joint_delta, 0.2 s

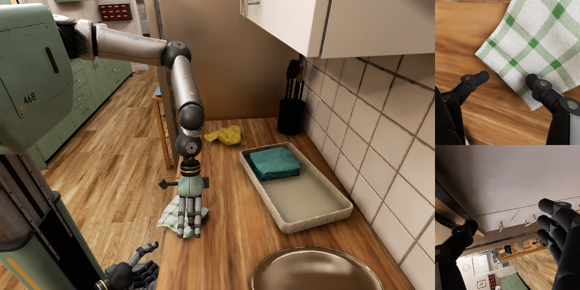R joints 7 40 -99 78 51 20 -139, 296 -89 806, 65 71 -26, -18 -19 -97, 80, tips 0 -50 145, 23 47 147, 0 48 147, -23 48 146. L joints 77 18 -110 97 -48 -9 72, 437 -44 940, -2 -33 -94, 2 94 -33, 48, tips 0 33 145, 23 -101 130, 0 -32 147, -23 -100 131. Torso joints 917. Base. Camera 524 -529 1524, 0 84 -55, 100 -3 -4

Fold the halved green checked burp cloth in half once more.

R500500500500500500500499t500500500i500500500m500500500r500500500 L498500500495503502494502t500502501i500499499m500500500r500497497 B500500500
